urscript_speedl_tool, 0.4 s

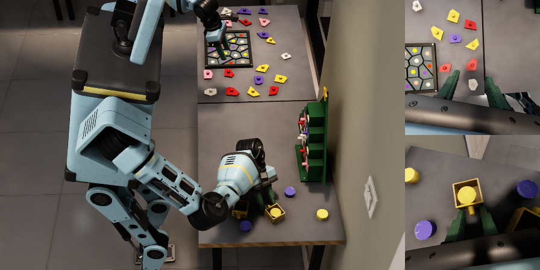R 177 1619 1154, 29 82 -49, -86 0 -51, 30. L 47 1437 1741, 33 94 -9, -25 0 -97, 51. Base. Camera 1639, -2 74 67, 100 3 0

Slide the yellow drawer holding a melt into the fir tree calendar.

speedl(in_tool([0.000, 0.000, 0.000, 0.00, 0.01, 0.00]), a=5) # right
rq_move(239) # right
speedl(in_tool([0.000, 0.000, 0.000, 0.00, 0.00, 0.00]), a=5) # left
rq_move(137) # left
set_base([0.000, 0.000, 0.000])
